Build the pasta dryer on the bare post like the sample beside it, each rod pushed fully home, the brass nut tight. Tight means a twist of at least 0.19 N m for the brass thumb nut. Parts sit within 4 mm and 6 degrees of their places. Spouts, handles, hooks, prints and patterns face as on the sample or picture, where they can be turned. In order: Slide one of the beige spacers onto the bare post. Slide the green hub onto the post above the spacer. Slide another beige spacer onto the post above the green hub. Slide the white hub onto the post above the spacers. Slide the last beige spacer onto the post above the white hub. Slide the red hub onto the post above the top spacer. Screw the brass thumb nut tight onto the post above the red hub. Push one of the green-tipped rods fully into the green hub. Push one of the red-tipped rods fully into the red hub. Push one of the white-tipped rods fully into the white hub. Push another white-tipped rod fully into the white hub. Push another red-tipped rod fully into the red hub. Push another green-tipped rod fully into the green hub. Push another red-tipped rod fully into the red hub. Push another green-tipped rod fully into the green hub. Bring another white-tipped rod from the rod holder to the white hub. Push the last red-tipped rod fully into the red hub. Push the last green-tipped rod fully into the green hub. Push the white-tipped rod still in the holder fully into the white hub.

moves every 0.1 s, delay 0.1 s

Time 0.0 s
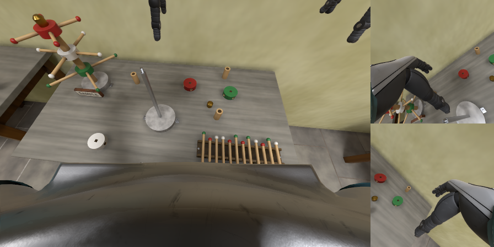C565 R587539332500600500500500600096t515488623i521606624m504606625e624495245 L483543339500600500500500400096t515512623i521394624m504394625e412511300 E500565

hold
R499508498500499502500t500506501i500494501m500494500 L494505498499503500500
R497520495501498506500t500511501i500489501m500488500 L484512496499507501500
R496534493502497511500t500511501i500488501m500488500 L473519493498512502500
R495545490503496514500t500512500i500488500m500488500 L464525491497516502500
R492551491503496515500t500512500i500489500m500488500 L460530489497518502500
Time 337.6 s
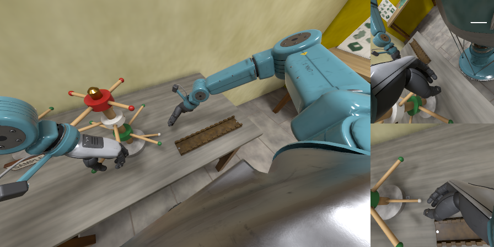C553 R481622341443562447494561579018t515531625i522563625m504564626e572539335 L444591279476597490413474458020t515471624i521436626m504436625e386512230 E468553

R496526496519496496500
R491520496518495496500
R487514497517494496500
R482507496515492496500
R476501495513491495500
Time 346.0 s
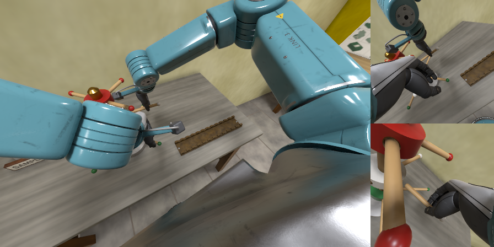C553 R458594341504600492454509588008t515537625i521559625m504559625e536518334 L475583297512599504545498411020t515471624i521436626m504435625e423491251 E468553

R500500500 L521509540513501506500e513542531
L519508542515501508500e515544528
L515507539516501509500e518542523
L511507535516500511500e519536518
L506507529516499512500e520533513
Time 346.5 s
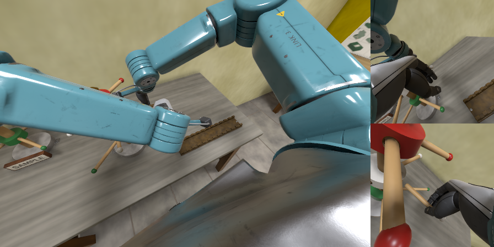C553 R458594341504600492454509588008t515537625i521559625m504559625e536517333 L485587319499596528542526413020t515471624i521436626m504435625e432512267 E468553

L503506525516498512500e518533511
L500506522515498512500e517534509
L499507521514497512500e515532506
L498508520514497512500e516535505
L498508518513497511500e509541502
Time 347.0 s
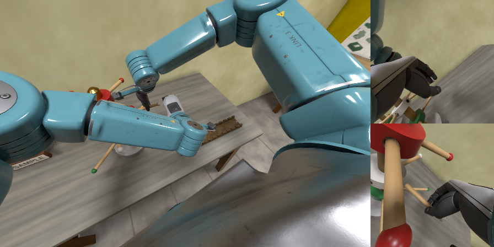C553 R458594341504600492454509588008t515537625i521559625m504559625e536518333 L485590333477582552536557426020t515471624i521436626m504435625e442530272 E468553

Rt499510496 L497509515510498509500e503541500
L496507512507498506500e501530498
L497504506504499503500e500516498
L499501502
hold
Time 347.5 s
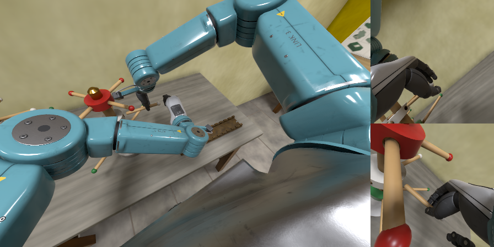C553 R458594341504600492454509588008t514537624i521559625m504559625e536517334 L483593340465571561530570436020t515471624i521436626m504435625e444547273 E468553

hold
hold
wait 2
R497500499500498500500
R494501497500497500500 L499502501
R493501496 L494509506e495512498
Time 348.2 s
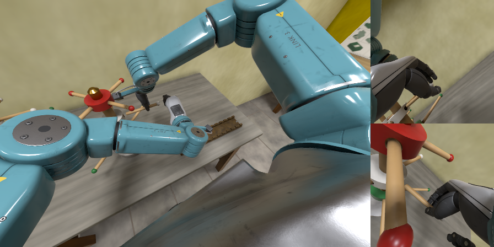C553 R457594341504600492452509587008t514537624i521559625m504559625e535518333 L483593340465571561530570436020t515471624i521436626m504435625e444547273 E468553

R493501496 L488516512e490523496
L485518514e489526494
Rt501510497 L486516512e491522494
R500499500 L489510505e491514495
L492503498e490508496
